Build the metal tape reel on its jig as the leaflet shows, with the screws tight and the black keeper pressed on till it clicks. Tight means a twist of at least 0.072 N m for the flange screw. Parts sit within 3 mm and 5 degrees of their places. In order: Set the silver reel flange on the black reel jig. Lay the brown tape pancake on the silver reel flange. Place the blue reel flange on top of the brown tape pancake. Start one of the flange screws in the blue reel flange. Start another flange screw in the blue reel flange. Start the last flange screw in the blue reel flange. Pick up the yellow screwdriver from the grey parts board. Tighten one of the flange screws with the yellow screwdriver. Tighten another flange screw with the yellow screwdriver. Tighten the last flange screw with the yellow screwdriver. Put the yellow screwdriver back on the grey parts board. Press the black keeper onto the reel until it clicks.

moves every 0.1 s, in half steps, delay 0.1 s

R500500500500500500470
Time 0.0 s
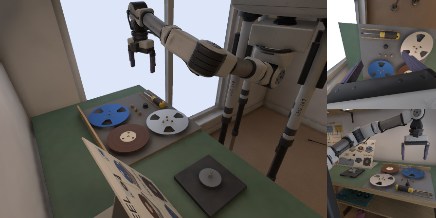C533 R475584455500600500579501439110e531550388

R508500490500494500500
R518502472500484500500
R532514452500474500500
R543532438500466500500
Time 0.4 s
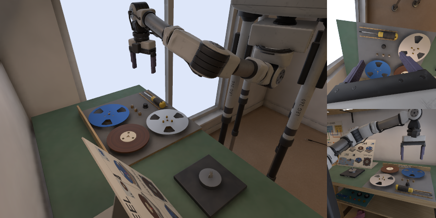C533 R478585452499600500583501445090e533550386

R547550430500460500500
R549560426500458498500
R551566427500458498500
R551566427500458498500
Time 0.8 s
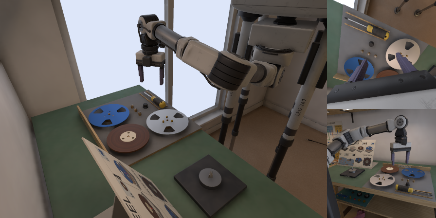C533 R487595437499600500595501470080e543553371

R549564428500458498500
R547558432500460500500
R541552444500466500500
R530544456500474500500
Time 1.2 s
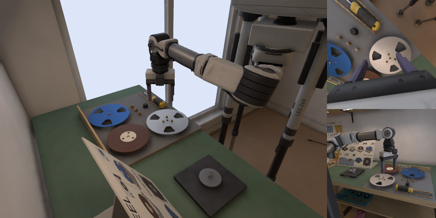C533 R498609422500600500600500502080e560559356

R518538474500484500500
R508536488
R502526498
hold
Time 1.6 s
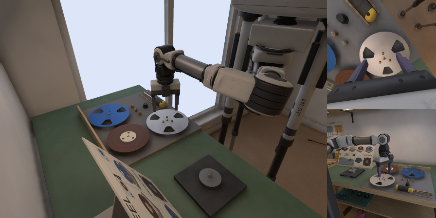C533 R500616418499600500600501509080e564562354

hold
hold
hold
R502516502
R504530506
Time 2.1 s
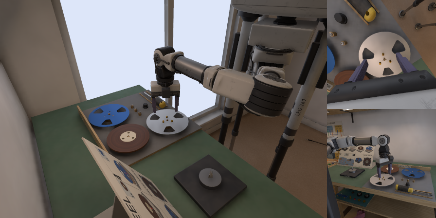C533 R500617418499600500600501509080e564562354

R506538508
R506536506
R504530504
R502524500
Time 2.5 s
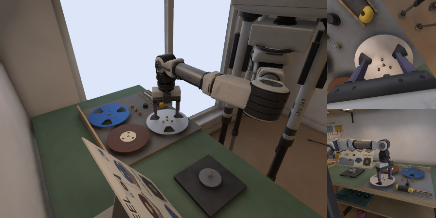C533 R502625420500600500600500509080e563566353

R500514500
hold
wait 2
R500500500500498500460
R500500500500498500460
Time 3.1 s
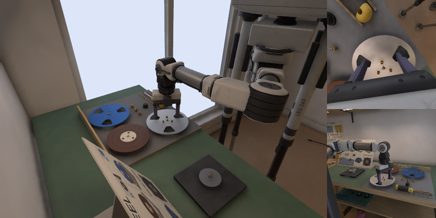C533 R502627420500600500600500509080e563567353

R500500500500500500460
hold
R500500500500500500460
R500500500500500500490
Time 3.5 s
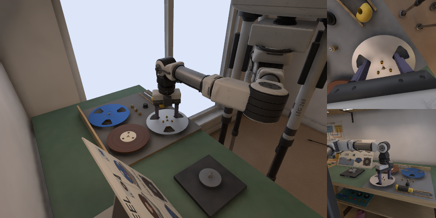C533 R502627420500600500600500509069e563567353

R500500500500500500490
R500500500500500500490
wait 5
R500486500
R500474498
R502466494
R506464486
R514458464
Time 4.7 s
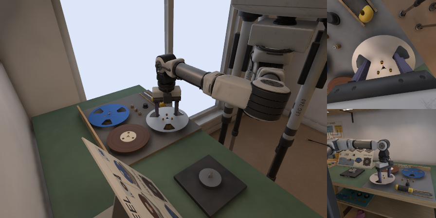C533 R502623419500600500600500509069e564565353

R525452442
R535456418
R541466402
R545480392e598514471
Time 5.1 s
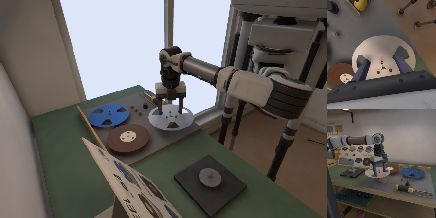C533 R506614408499600500600501509069e575562349

R547492390
R547500390
R547500388
R547500388
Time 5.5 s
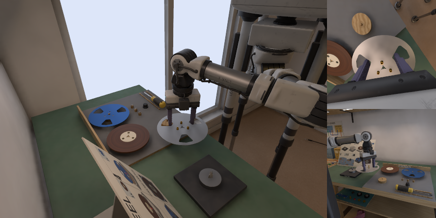C533 R516611386499600500600501509069e595565344

R547500388
R545500394500502498500e574480509
R543502400e566478511
R537504412e552490509
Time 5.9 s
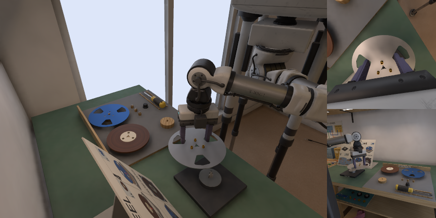C533 R525612363500600501600500509068e613567343

R531510426
R518520454
R508526480
R502520496
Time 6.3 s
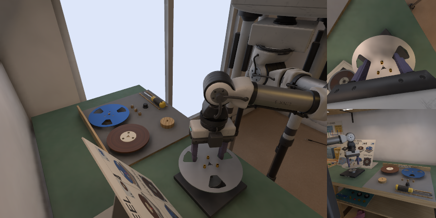C533 R532614348500600501600500508068e621567345

hold
hold
hold
hold
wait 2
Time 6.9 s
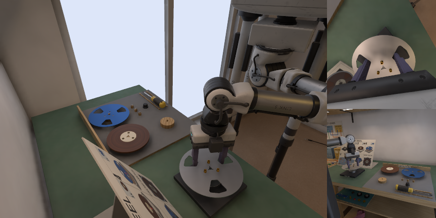C533 R532616347500600500600500508068e622568345

R504506500
R506514498500498500500
R504518498
R502516500
R502518502
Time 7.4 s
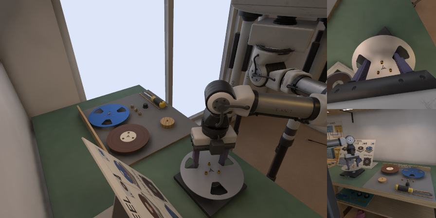C533 R533619347500600500600500509068e622569345

R500522500
R500522500
R500518500
R500516500
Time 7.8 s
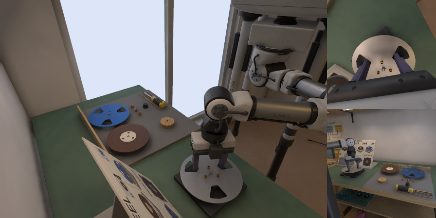C533 R533623347500600500600500509068e623571344

R500512500
R500506500
hold
R500502500500500500500
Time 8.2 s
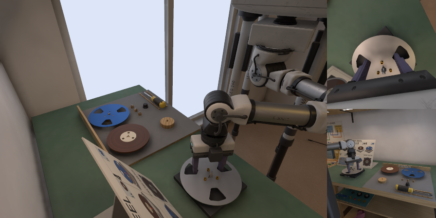C533 R533625347500600500600500509068e623572344

hold
R500504500500500500510
R500504500500500500507
hold
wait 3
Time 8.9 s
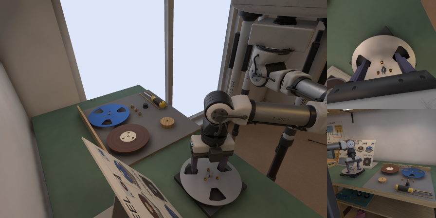C533 R533626347500600500600500509075e623573344

R500494500
R500478500
R500462500
R500454500
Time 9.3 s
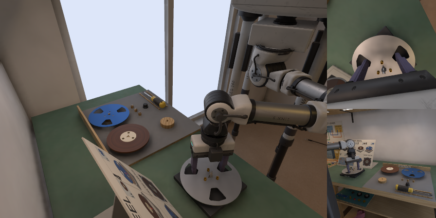C533 R533624347500600500600500509075e623572344

R500458500
R500474498
R500490500
hold
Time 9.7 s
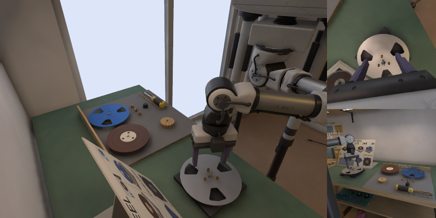C533 R533616347500600500600500509075e623568345

R500500500
R498500502500498500491
R482496510500490502500
R462490522502480508500
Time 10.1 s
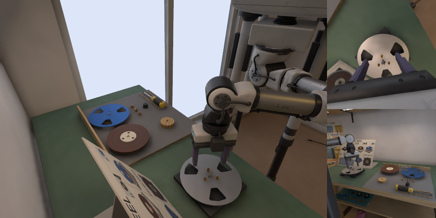C533 R533616347500600500600500510075e623568345

R436486537504466512500
R418484547506456516500
R403488555508450518500
R399494557510448518500
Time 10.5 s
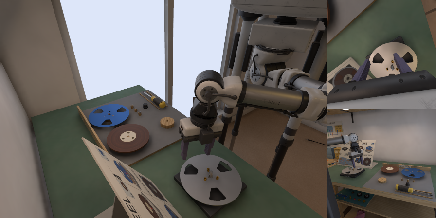C533 R521613354492600502595507531066e615566344

R399500559512446518500
R397500557514446520500
R397500557516446520500
R397498559518448518500e426510505
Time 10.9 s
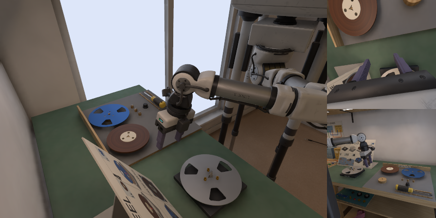C533 R500613366478598504575514565066e600566343

R397498559520448518500e428514507
R399498557522448518500
R405500553522452516500
R416504547520458514500
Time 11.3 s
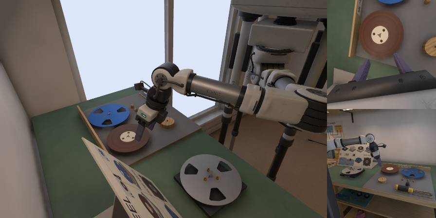C533 R479612378465593507544510589066e585568345

R430508539516466512500
R446514529514474510500
R470524518508484508500
R488528506504494504500
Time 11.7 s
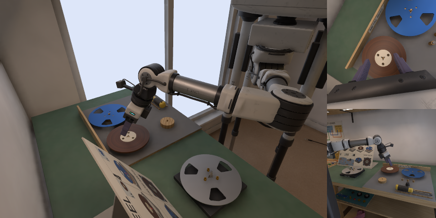C533 R463614387455589508518500598066e573571348

R498520500
hold
hold
hold
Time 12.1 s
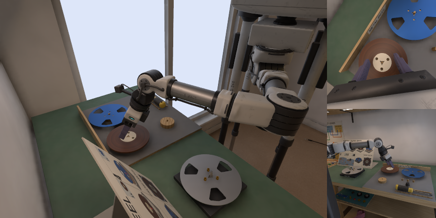C533 R463618388454588508517500598066e573572348

hold
R502512498
R504524496
R502530496
R500526498
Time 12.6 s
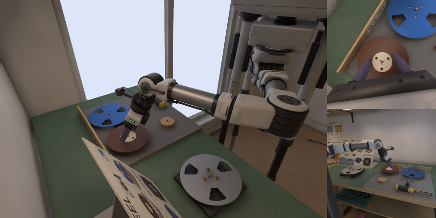C533 R463621387454588508517500598066e574574347

R500516500
hold
hold
R502508502500498498460
R502508502500498498460
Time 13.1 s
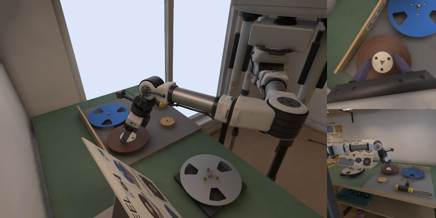C533 R463622387453588508517500598067e574575347

R500508502500500498460
R500508500500500498460
R500508500500500498490
R500508500500500500490
R500508500500500500490
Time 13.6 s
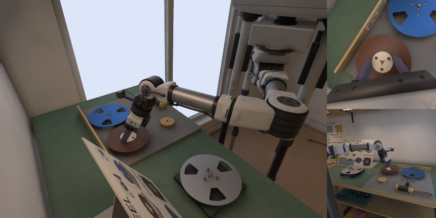C533 R463622387453588508517500599057e574575347

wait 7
R500494500
R500480500
R500468500
R508462496
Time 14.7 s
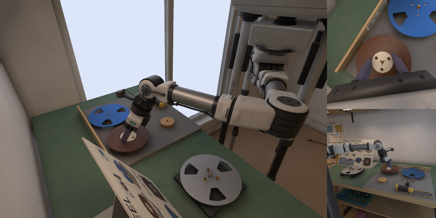C533 R463621387454588508517500599057e574574347

R524458484
R544456470
R564456457
R579462447
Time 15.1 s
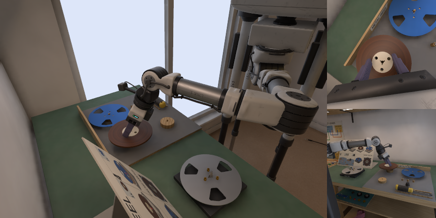C533 R468613384453588508517500599057e579570346

R587474443
R591488441
R593498439e598524493
R593500437e600524499
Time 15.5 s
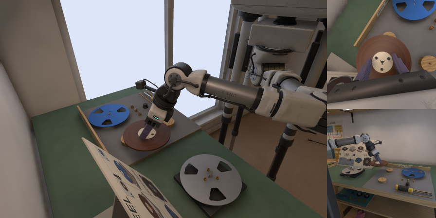C533 R485608373453588507517500599057e598569343

R593500439e600524505
R593500439e596522511
R591500439e596520517
R591500439e590520521
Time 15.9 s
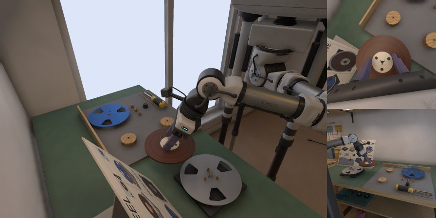C533 R504607360453588507517501599057e619575343

R589500443e580524523
R583500447e574520525
R574508451e564518525
R564512457
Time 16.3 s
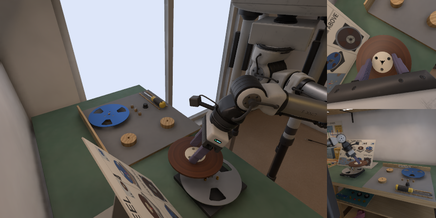C533 R522608348453588507517501599057e637579348

R542518470
R520524486
R504520498
R500508500
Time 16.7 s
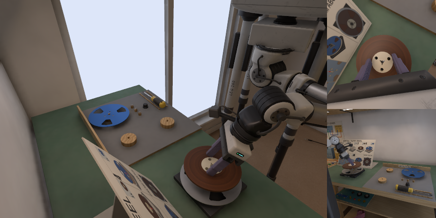C533 R531611341453588508517500599057e645583352

R500500500
hold
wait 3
R500506500500502500500
R500516500
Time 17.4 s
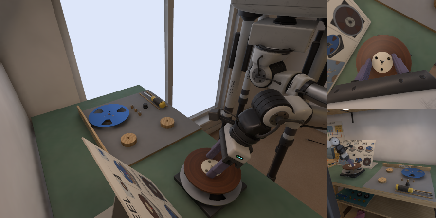C533 R531613341454588507517500599057e645584352

R500522500502502500500
R500522500
R500522500
R500522500
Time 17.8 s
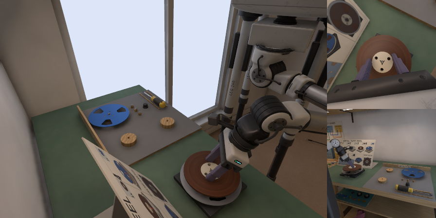C533 R531617341454588509518500598057e645586352

R500518500
R500514500
hold
hold
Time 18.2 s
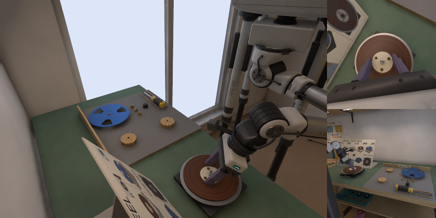C533 R531621341454588509518500598057e645588352

R500504500500500500510
R500504500500500500508
hold
hold
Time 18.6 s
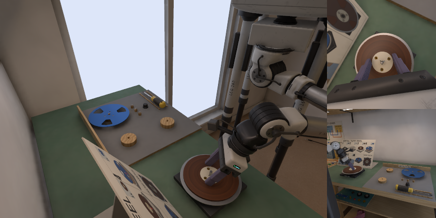C533 R531621341453588508518500598066e646588352

hold
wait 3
R498484500500500498515
R496468504
R478464518502496496500
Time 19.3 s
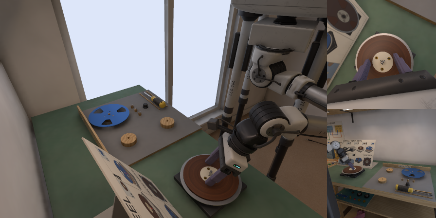C533 R531619341454588508518500598065e645588352

R458474536504492494500
R433480553506486490500
R419484565506482486500
R411490571504482486500
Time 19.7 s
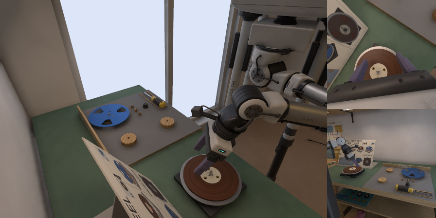C533 R521613349458590508510496599080e637580348

R411494573504482486500
R411498573506482486500
R411500573506480488500
R411502571504480488500
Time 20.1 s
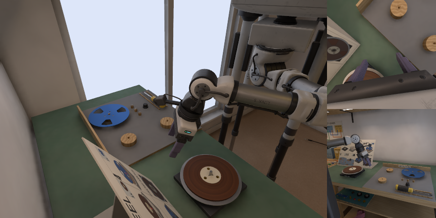C533 R503612365467594507497492600080e613569343

R411502571502480488500
R411500573502480486500
R411500573502480486500
R411500573502482488500
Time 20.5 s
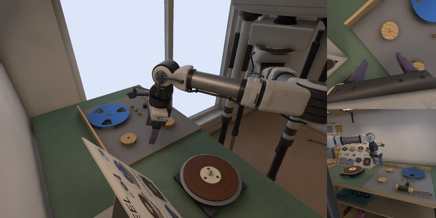C533 R484612380476597504481491598080e587562345

R411500573502482488500
R411500573502480488500e381496557
R411500573500480488500e383500567
R411502571500480488500
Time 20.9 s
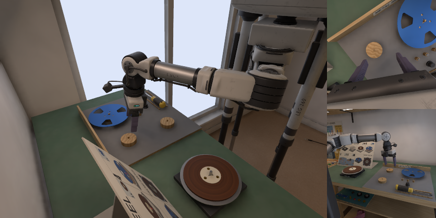C533 R466612395484599503467492594080e561559355

R411500571500480488500
R415504567500480490500
R421508565498482490500
R425512559498484490500
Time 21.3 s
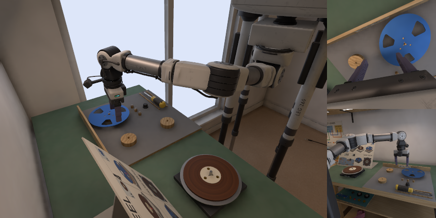C533 R449613409493600502453495588080e539560373

R429514557498484492500
R440518547498486494500
R452522538498490494500
R470528520498494498500
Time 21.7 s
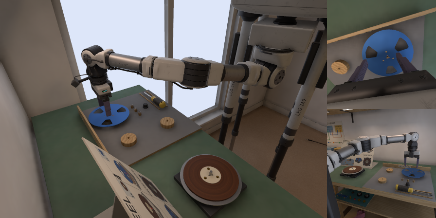C533 R434617421500600500444500583080e522565399

R488532508
R498522498
R500508500
hold
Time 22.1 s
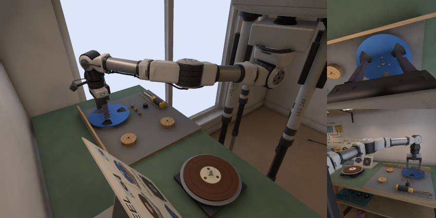C533 R433621422500600500443500582080e520567401

hold
hold
R498512500
R498522500500498500500
R500528500
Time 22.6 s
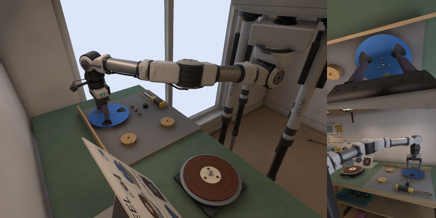C533 R432622422500600500443500582080e520567401

R500522500
R500512500
hold
hold
